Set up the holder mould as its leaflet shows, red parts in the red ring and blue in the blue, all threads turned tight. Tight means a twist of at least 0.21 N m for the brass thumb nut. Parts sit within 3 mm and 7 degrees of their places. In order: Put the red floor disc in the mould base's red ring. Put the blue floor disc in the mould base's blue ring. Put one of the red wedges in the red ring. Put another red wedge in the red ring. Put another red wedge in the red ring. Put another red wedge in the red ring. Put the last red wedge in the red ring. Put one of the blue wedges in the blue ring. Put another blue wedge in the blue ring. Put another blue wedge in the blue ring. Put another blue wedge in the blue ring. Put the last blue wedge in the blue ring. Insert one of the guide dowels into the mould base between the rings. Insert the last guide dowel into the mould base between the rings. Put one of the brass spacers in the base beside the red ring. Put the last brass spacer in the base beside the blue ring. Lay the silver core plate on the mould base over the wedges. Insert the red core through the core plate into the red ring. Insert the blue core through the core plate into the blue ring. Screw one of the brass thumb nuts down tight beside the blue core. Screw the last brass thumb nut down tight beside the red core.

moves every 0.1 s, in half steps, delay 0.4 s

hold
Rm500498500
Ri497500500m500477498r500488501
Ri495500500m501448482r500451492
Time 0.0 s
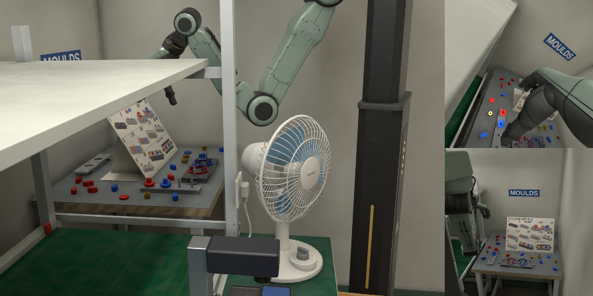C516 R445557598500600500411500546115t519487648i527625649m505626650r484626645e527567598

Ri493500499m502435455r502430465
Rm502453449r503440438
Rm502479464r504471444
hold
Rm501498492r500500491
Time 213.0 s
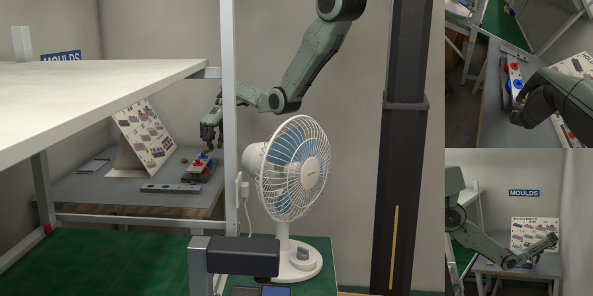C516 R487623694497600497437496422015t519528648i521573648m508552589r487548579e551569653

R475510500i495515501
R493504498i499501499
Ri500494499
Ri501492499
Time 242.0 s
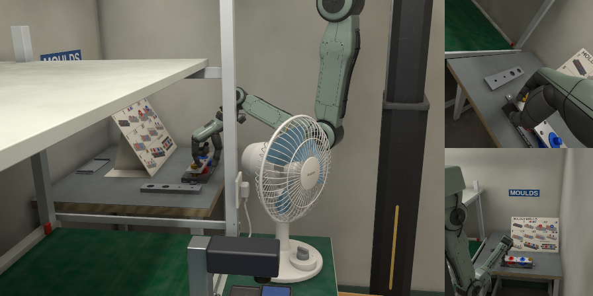C516 R479624638497600499403497475018t519528648i521578649m508553590r487548580e577590607

R505500542501492502500i499500500
R521500533500492500500i499498500
R531498517500490500500
R534500500500490500500i500496499
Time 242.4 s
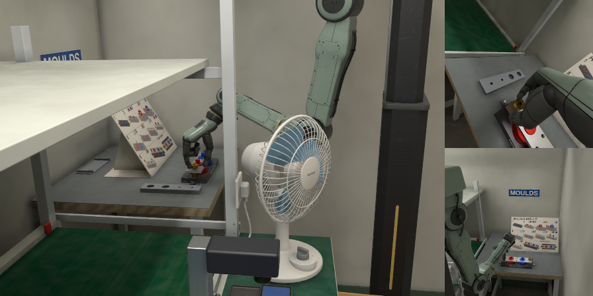C516 R472624642497600499406497467023t519528648i519588650m508553590r487548580e570589612

R530502484500490500500i500494499
R527502468499488498500i500492499
R514502451497486497500i500493499
R494502449499484498500i499501500
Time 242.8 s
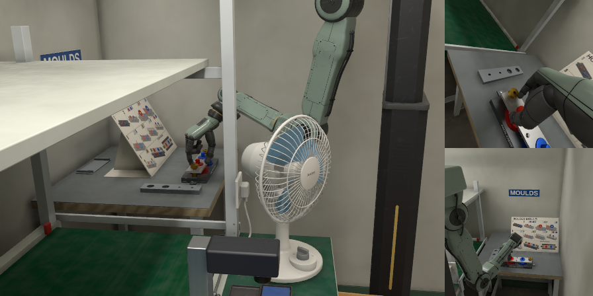C516 R477624649496600499408496461024t519528648i519591651m508553590r487548580e571589614

R472502467500486500500i499504500
R460502488500488500500i498506501
R461500509500490500500i499505501
R464498518500492500500i498507501
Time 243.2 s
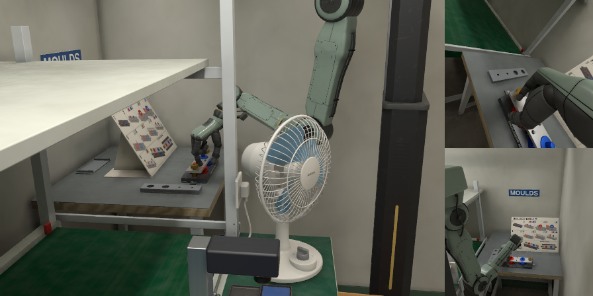C516 R481624643497600498411496454018t519528648i521578649m508553590r487548580e573589611

R469502514500496500500i498504500
R480504502i499501500
R491502497i500499500
hold
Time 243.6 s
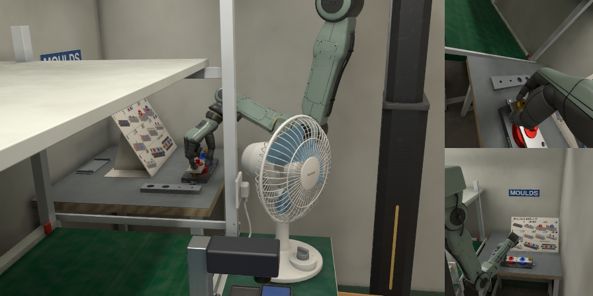C516 R474624640497600498416496446021t519528648i520584650m508553590r487548580e566588615

Ri500498500
hold
hold
R505498503
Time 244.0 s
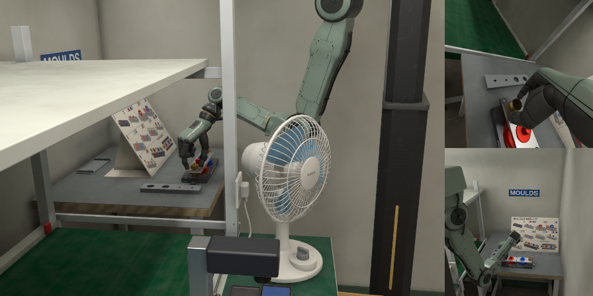C516 R470625641497600498416497445022t519528648i520585650m508553590r487548580e564587616

R511496507
R509496520
R502498531
R509500535
